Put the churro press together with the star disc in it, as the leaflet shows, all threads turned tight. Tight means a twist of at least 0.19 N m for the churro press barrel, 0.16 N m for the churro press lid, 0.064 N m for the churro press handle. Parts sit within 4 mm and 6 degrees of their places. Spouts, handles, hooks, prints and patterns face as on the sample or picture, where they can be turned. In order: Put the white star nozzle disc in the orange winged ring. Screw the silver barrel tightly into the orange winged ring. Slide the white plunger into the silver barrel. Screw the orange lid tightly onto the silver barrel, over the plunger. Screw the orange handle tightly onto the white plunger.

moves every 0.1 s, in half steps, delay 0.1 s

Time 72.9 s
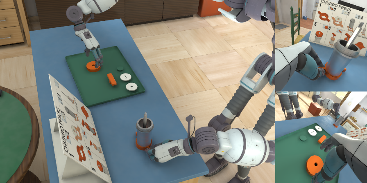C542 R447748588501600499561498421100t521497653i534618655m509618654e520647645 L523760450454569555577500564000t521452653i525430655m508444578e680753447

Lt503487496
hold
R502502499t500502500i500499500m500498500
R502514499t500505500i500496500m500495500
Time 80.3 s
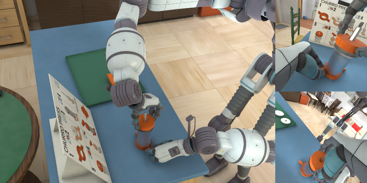C542 R517727459502600497573501569067t521513653i534601655m509600654e501639544 L523760450454569555577500564000t522452653i525430655m508444578e680753447

R500502500500516500500
R500502500499538498500t502526497e492504530
R500504500499560498500
R501504502500578500500t502525497i498488499m500488498e486506566
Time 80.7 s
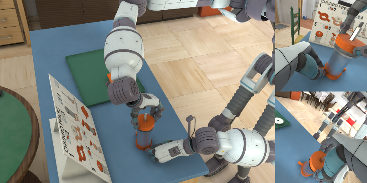C542 R517727459501600496584501554067t521513653i534601655m509600654e501640547 L523760450454569555577500564000t522452653i525430655m508444578e680753447

R501504502499594498500t502524497e484502584
R498504501499606498500
R498504501499612498500e488494607
R498504501497612499500e494480604
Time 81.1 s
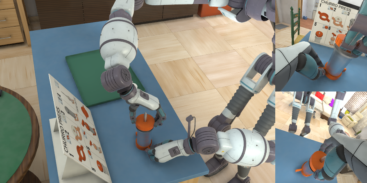C542 R517727459498600498599502487067t521513653i534601655m509600654e498640562 L523760450454569555577500564000t522452653i525430655m508444578e680753447

R498504501497602499500
R498504501497592499500e502462575
R498504501497580499500e505450548
R500504500497562499500
